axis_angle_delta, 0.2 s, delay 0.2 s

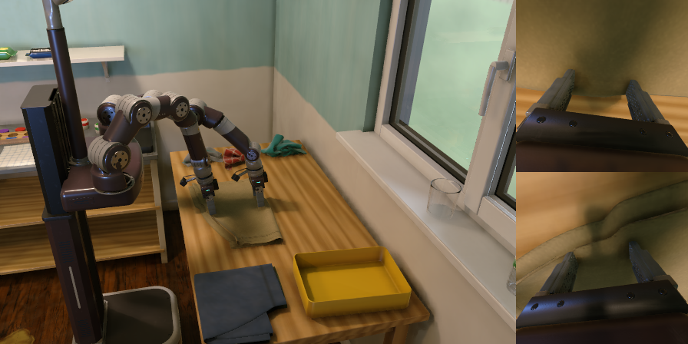R 403 37 20, 15 1 -99, 1 100 1, 80. L 605 35 31, 12 0 -99, 2 100 0, 81. Base. Camera 213 -1562 1074, 21 85 -49, 97 -23 1

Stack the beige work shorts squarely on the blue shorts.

right position: -0.4 0.0 -0.1; gripper: 8.0
left position: 0.0 0.0 0.0
base: 0.0 0.0 0.0
